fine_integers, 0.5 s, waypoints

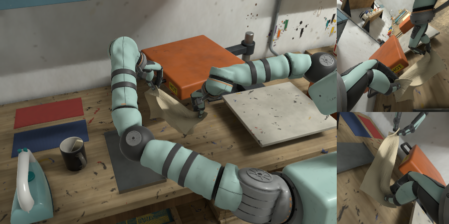R 513 193 161, -5 -1 -100, 98 17 -5, 1, tips 14 28 105, 18 42 106, 3 42 105. L 599 318 247, 3 -7 -100, -45 89 -8, 1, tips 13 -30 103, 17 -43 104, 3 -45 105. Camera -271 556 832, 75 -24 -61, -32 -95 -1
51257,19347,16069,-20005,-23790,642,121,1365,2837,10489,1791,4221,10551,349,4216,10550,59863,31803,24654,-7271,30416,-1240,133,1273,-2988,10331,1738,-4302,10423,299,-4461,10479

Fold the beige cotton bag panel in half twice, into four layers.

51099,17296,14069,-19949,-23817,798,0,1323,3136,10356,1767,4029,10485,351,4164,10523,56383,30857,18654,-7272,30412,-1238,0,1352,-3312,10176,1723,-4088,10343,314,-4373,10406
